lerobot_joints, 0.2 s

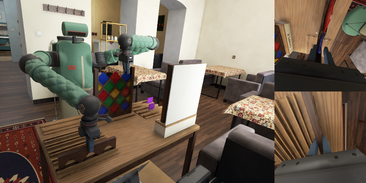R joints 97 12 -117 45 -67 77 110, 1063 -122 66, 0 0 -100, 99 15 0, 16. L joints 122 47 -106 111 -71 98 159, 696 228 328, -3 14 -99, -99 -16 0, 24. Torso joints 524. Base. Camera 1700 -283 554, -81 50 -31, 50 86 8
{"right_j1.pos": 97.2, "right_j2.pos": 12.5, "right_j3.pos": -116.7, "right_j4.pos": 45.0, "right_j5.pos": -67.1, "right_j6.pos": 77.3, "right_j7.pos": 109.7, "right_grip.pos": 14, "left_j1.pos": 121.9, "left_j2.pos": 47.1, "left_j3.pos": -106.0, "left_j4.pos": 110.6, "left_j5.pos": -70.7, "left_j6.pos": 97.7, "left_j7.pos": 159.3, "left_grip.pos": 22, "t1.pos": 524.0, "forward.pos": 0.0, "left.pos": 0.0, "turn_left.pos": 0.0}

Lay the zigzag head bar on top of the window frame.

{"right_j1.pos": 99.5, "right_j2.pos": 13.4, "right_j3.pos": -116.3, "right_j4.pos": 47.7, "right_j5.pos": -66.9, "right_j6.pos": 78.6, "right_j7.pos": 111.3, "right_grip.pos": 0, "left_j1.pos": 123.9, "left_j2.pos": 48.1, "left_j3.pos": -104.4, "left_j4.pos": 110.1, "left_j5.pos": -68.5, "left_j6.pos": 100.1, "left_j7.pos": 158.5, "left_grip.pos": 22, "t1.pos": 524.2, "forward.pos": 0.0, "left.pos": 0.0, "turn_left.pos": 0.0}
